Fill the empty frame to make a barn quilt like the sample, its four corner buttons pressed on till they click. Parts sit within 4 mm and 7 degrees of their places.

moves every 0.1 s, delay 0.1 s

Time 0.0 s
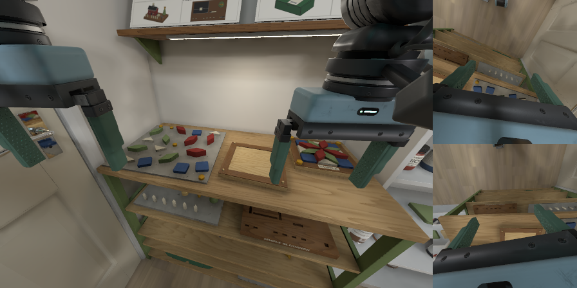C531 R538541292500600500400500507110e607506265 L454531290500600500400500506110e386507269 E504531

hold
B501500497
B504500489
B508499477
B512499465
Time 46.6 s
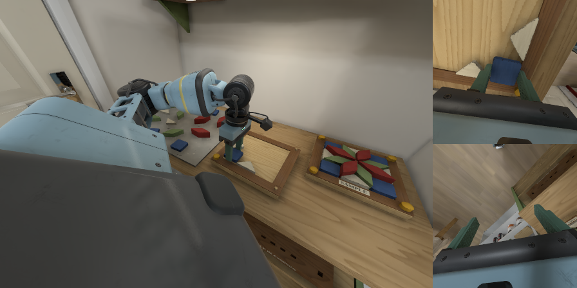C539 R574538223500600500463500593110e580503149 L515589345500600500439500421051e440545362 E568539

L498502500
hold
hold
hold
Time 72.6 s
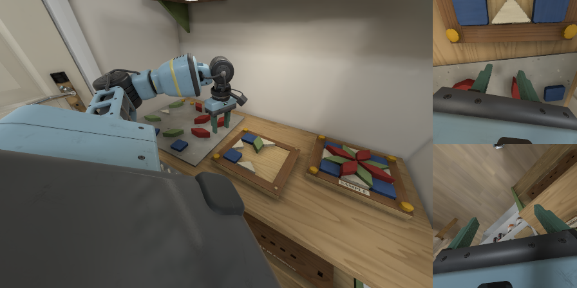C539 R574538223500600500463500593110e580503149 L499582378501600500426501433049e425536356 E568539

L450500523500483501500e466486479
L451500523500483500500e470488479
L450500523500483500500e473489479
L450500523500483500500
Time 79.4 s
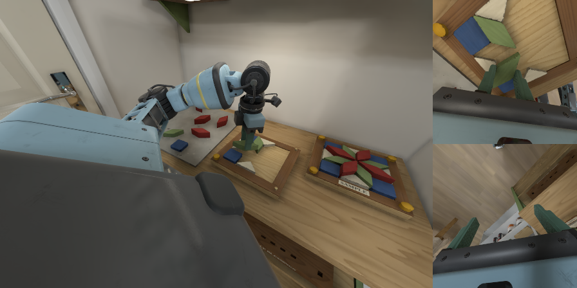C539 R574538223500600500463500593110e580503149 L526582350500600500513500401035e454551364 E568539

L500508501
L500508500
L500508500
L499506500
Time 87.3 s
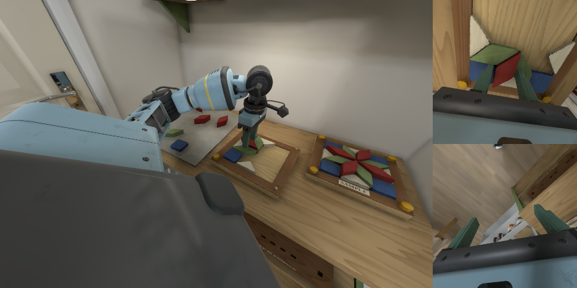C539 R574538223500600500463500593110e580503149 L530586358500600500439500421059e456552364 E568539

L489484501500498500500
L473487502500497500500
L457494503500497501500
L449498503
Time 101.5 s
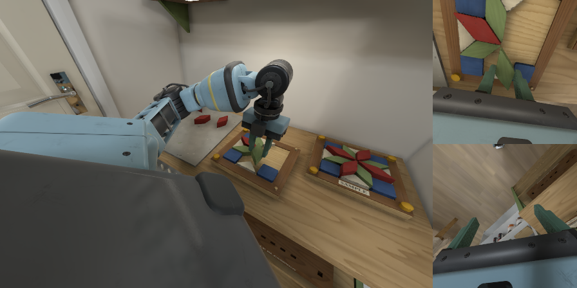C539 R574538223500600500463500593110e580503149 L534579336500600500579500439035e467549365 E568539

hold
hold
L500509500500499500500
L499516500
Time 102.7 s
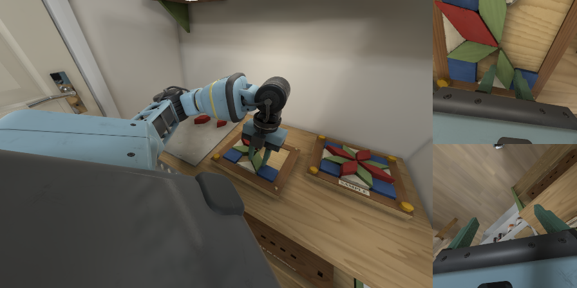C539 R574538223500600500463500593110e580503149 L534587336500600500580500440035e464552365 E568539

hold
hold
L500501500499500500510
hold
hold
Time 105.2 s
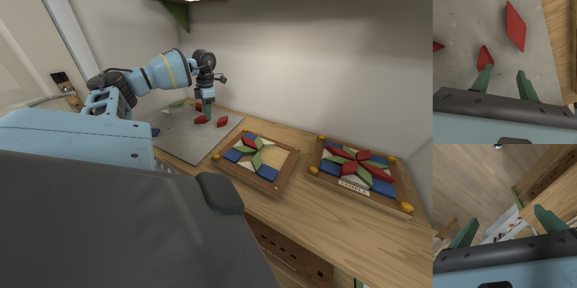C539 R574538223500600500463500593110e580503149 L487581404500600500526500403049e427538357 E568539

L490508516501508500500
L494507509501505500500
hold
hold
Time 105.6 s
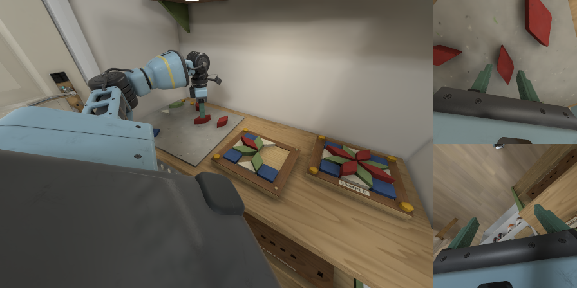C539 R574538223500600500463500593110e580503149 L483584411500600500516499401049e427538357 E568539

hold
hold
L501507498
L502513497
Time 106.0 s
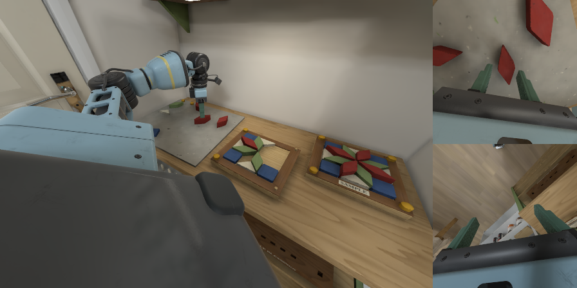C539 R574538223500600500463500593110e580503149 L483585410500600500516500401049e427538357 E568539

L502512498
L501507500
L500503500
hold
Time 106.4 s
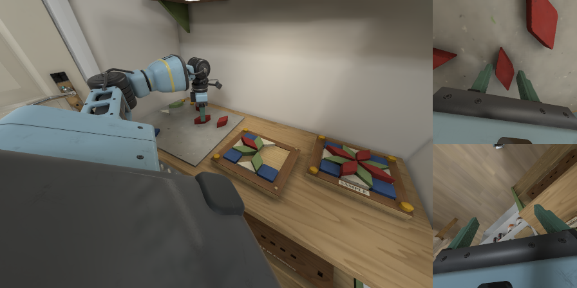C539 R574538223500600500463500593110e580503149 L483588410500600500516500401049e427538357 E568539

hold
L500500500500500500460
L500500500500500500460
L500500500500500500460
L500500500500500500490
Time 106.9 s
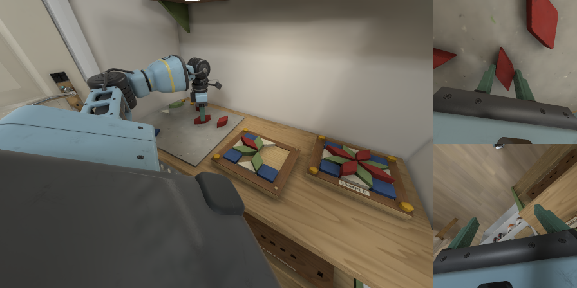C539 R574538223500600500463500593110e580503149 L483588410500600500516500401036e427538357 E568539

L500500500500500500490
L500500500500500500490
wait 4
L500487500
L501475498
L508470486
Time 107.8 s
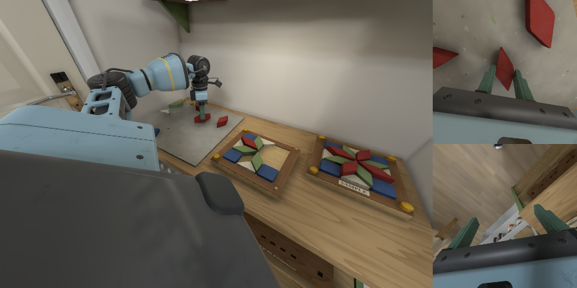C539 R574538223500600500463500593110e580503149 L483585410500600500516500401035e427538357 E568539

L517472472
L524482460500501501500
L528494454
L530500452
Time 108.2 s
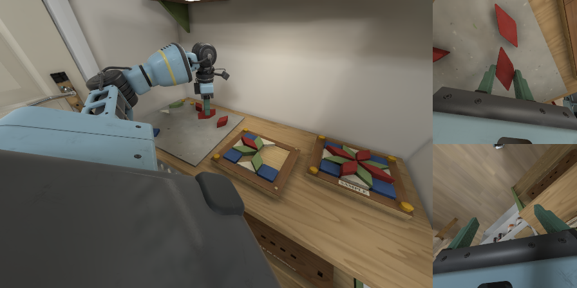C539 R574538223500600500463500593110e580503149 L491575397500600500515501401035e427537357 E568539

L531501452
L530501452
L530501451
L530500452499501499500
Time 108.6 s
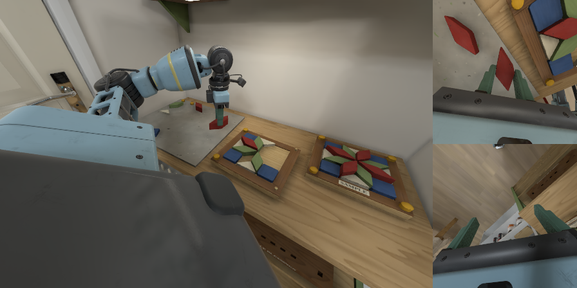C539 R574538223500600500463500593110e580503149 L506575373500600500515500401035e432539360 E568539

L531500452
L530501452
L529501454e538511509
L525501460e537508506
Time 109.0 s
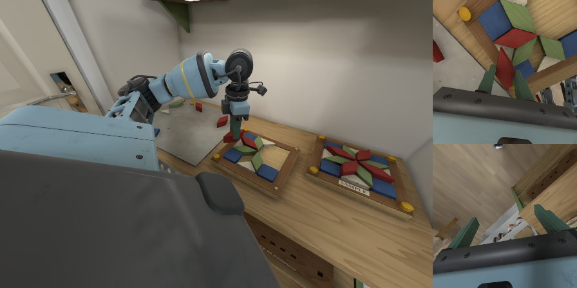C539 R574538223500600500463500593110e580503149 L519576353500600500514500401035e446545363 E568539

L521501467e531506504
L515503476
L510504485500501500500
L504503493
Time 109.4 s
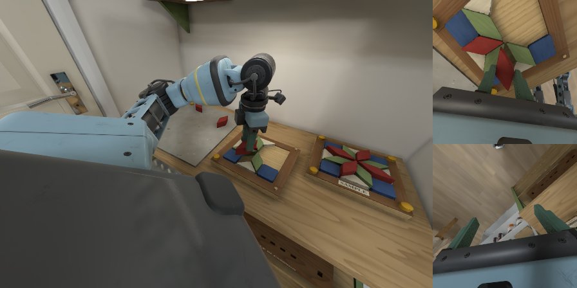C539 R574538223500600500463500593110e580503149 L526577342500600500514500401035e457547365 E568539

L501501498
hold
hold
L500505500
L500510500
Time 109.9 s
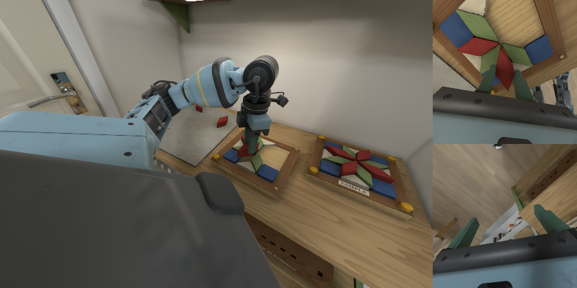C539 R574538223500600500463500593110e580503149 L527577341500600500513500401035e457548365 E568539

L500512500
L500512500
L500512500
L500511500
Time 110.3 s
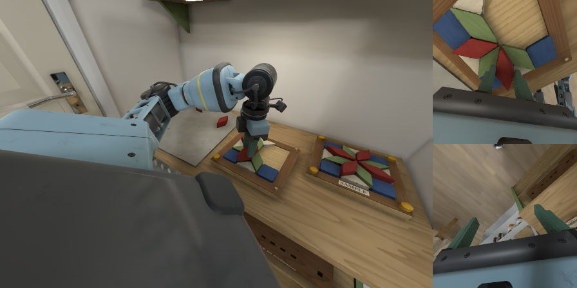C539 R574538223500600500463500593110e580503149 L527582341500600500513500401035e456549365 E568539

L500509500
L500506500
hold
hold
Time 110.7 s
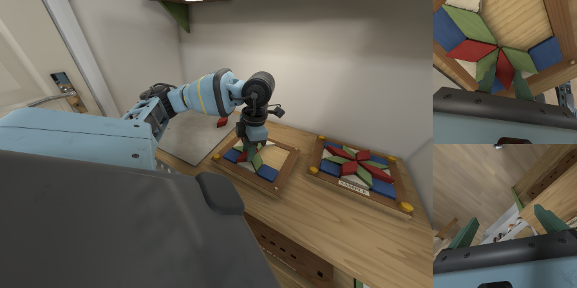C539 R574538223500600500463500593110e580503149 L527586341500600500513500401035e455549365 E568539

L500500500499500500510
hold
hold
hold
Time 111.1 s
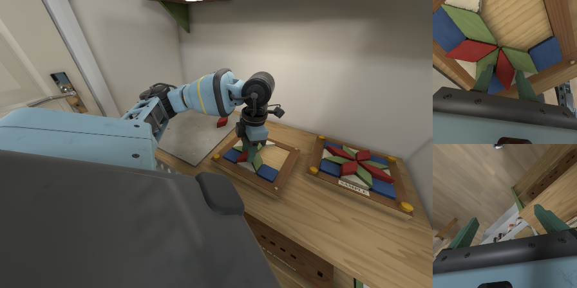C539 R574538223500600500463500593110e580503149 L526586341500600500513500401045e455549365 E568539

L500499501
L497491504500503500500
L491484509500505500500
L478487521501506500500
L467494533501507500500
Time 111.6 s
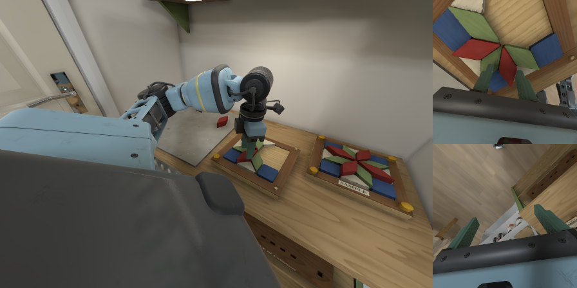C539 R574538223500600500463500593110e580503149 L525582343500600499510499400045e453548364 E568539

L461498538500507500500
L460499539500507500500
L461500539500507500500e456482483
L461500538500507500500e464487483
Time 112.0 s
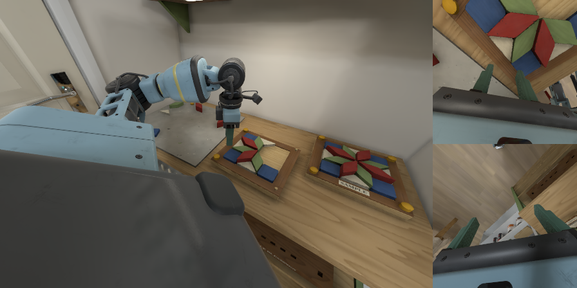C539 R574538223500600500463500593110e580503149 L509581358500600500500500400045e433540360 E568539

L461499539500506500500
L461499539501506501500
L461500539501507501500
L461500539500507500500
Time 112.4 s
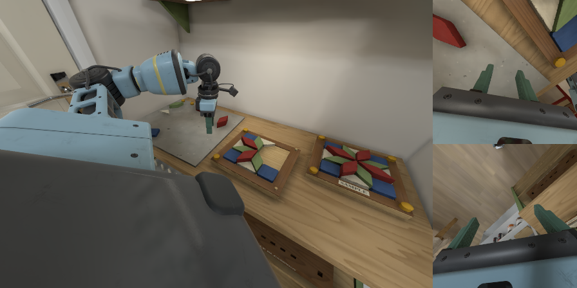C539 R574538223500600500463500593110e580503149 L490580377500600500489500401045e416533351 E568539

L461500539500507500500
L461500539501507500500e490497492
L461500539501507500500e492500494
L461500539501507500500e496500497
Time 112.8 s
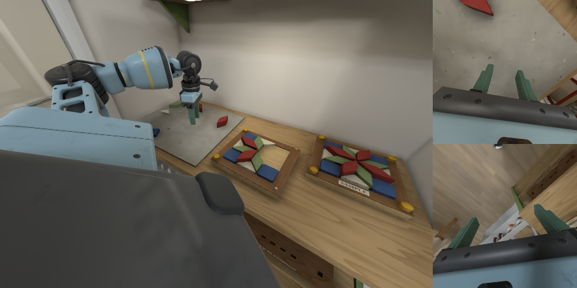C539 R574538223500600500463500593110e580503149 L473580394500600500479500402045e411531347 E568539

L461500539501507501500
L461500539500507501500
L461500539500507500500
L461500539501507500500e510506509
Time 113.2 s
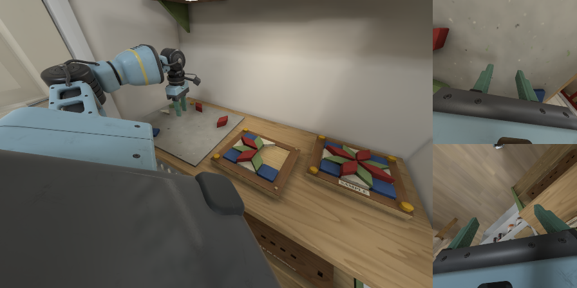C539 R574538223500600500463500593110e580503149 L458580409500600499470499405045e412531347 E568539

L462500540501507501500e516509512
L463501539501507501500
L468504534501507501500
L474506528501507500500
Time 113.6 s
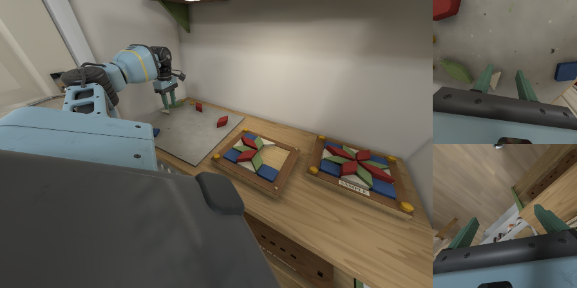C539 R574538223500600500463500593110e580503149 L439580427500600499459500409045e421535354 E568539

L482508519501506500500
L490509511500504501500
L496505505
hold
